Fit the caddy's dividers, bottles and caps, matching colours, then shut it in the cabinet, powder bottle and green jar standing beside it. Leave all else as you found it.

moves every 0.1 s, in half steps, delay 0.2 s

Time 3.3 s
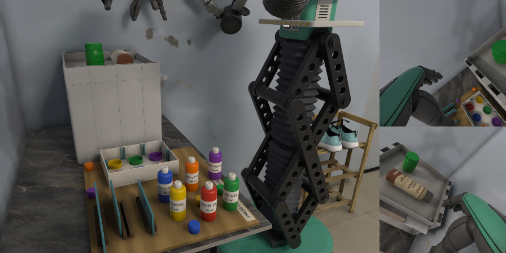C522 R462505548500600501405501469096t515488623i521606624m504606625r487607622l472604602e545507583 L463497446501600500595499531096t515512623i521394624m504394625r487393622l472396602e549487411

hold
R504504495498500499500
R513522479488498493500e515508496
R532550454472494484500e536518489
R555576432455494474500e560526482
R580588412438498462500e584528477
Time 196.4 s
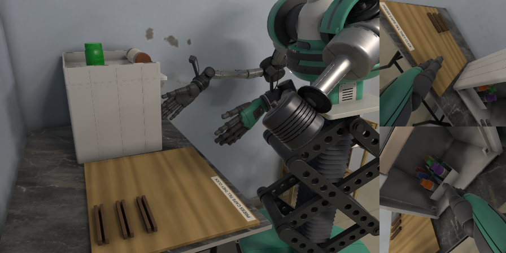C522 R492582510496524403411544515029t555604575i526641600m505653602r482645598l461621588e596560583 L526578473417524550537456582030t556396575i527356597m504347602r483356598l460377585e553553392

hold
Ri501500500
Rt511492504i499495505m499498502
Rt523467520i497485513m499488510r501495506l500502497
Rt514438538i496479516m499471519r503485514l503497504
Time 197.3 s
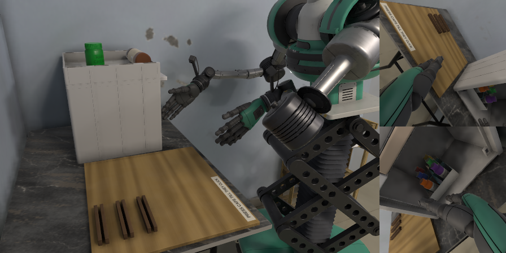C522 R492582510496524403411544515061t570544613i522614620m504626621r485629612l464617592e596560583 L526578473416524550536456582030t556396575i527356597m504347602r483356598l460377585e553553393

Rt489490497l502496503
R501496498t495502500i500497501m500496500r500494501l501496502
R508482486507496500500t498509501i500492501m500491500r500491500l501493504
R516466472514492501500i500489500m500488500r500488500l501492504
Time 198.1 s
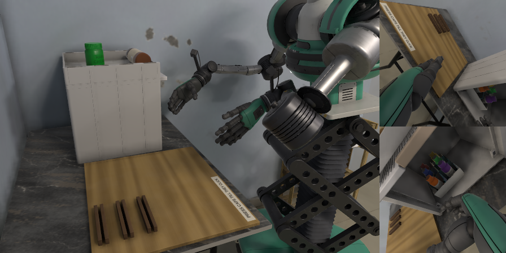C522 R495576505500533406410542514080t515498624i521591626m504594625r487595622l472597606e593558586 L526578473416524550536456582030t556396575i527356597m504347602r483356598l460377585e553553393

R526414445532480504500t500501500i500500501m500499500
R520410450532480504500i500500501
R510404456532480504500i500501500
R499402464531480505500i500500499
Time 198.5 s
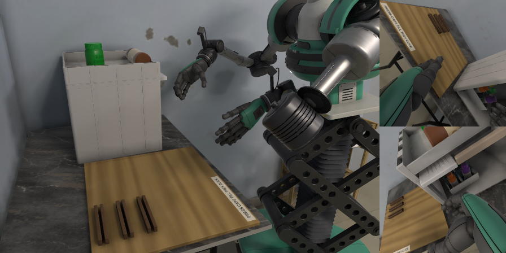C522 R502559492510554416407536512075t515502624i521592626m504592625r487593622l472594607e578554586 L526578473416524550536456582030t556396575i527356597m504347602r483356598l460377585e553553393

R479400482530480507500
R460404500528480509500
R441416519526480509500
R429430535522480511500
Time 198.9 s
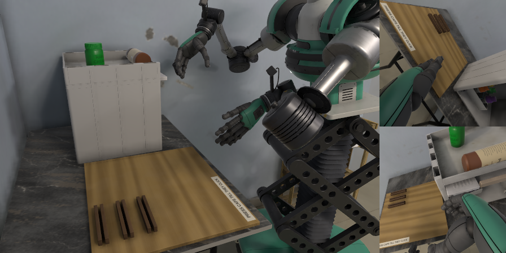C522 R502540486518572433405530506075t515502624i521592625m504592625r487593622l472594607e553547577 L526578473416524550536456582030t556396575i527356597m504347602r483356598l460377585e553553393

R421446546518480513500
R416460553516482512500
R416472557515482513500
R416478557515482516500
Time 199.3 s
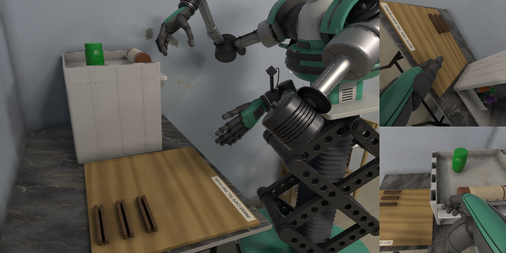C522 R488525493521583449403523496075t515502624i521592625m504592625r487593622l472594607e539535571 L526578473416524550536456582030t556396575i527356597m504347602r483356598l460377585e553553393

R413484558515482516500
R413488558515482516500
R413494558517480517500
R414498559516480519500
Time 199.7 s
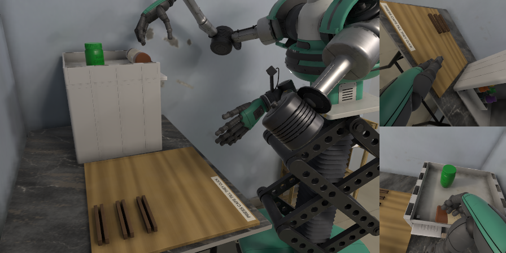C522 R469520505520590462402514484075t515502624i521592625m504592625r487593622l472594607e535527569 L526578473416524550536456582030t556396575i527356597m504347602r483356598l460377585e553553393

R414500559517480520500
R418502554519480519500
R434504543515484516500
R452504532511488513500
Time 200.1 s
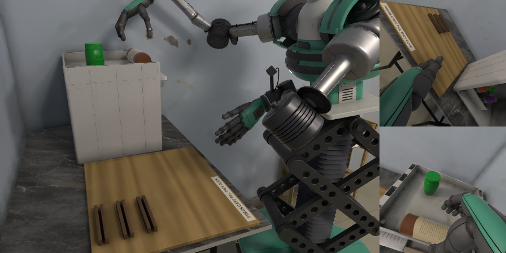C522 R451520518513596475405505470075t515502624i521592625m504592625r487593622l472594607e531520566 L526578473416524550536456582030t556396575i527356597m504347602r483356598l460377585e553553393

R474502518
R491500506502498504500
hold
hold
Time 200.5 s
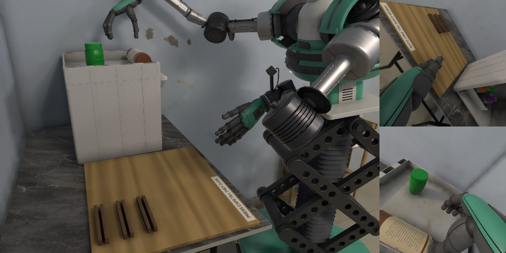C522 R440520525508598484408501461075t515502624i521592625m504592625r487593622l472594607e528514562 L526578473416524550536456582030t556396575i527356597m504347602r483356598l460377585e553553393

R515512496500502500500
R533524492500504500500
R543534489
R543538489498502499500
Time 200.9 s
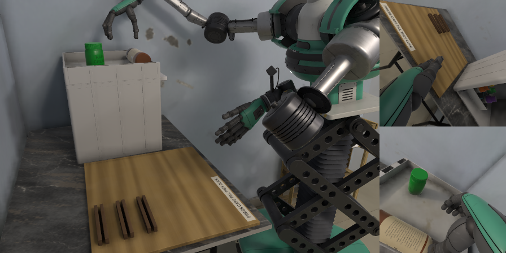C522 R441521525507598484408500461075t515502624i521592625m504592625r487593622l472594607e529516563 L526578473416524550536456582030t556396575i527356597m504347602r483356598l460377585e553553393

R528542493
R508542496
R492530494
R483516493
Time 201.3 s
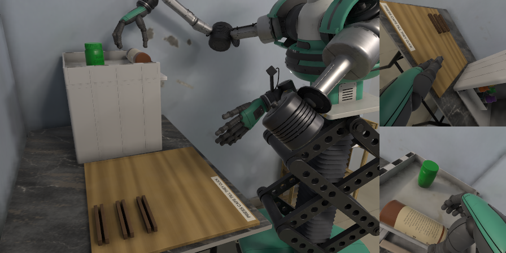C522 R449529523506598484407500463075t515502624i521592625m504592625r487593622l472594607e534524569 L526578473416524550537456582030t556396575i527356597m504347602r483356598l460377585e553553392

R479506492
R479502492
R480506490
R480512493t500501500
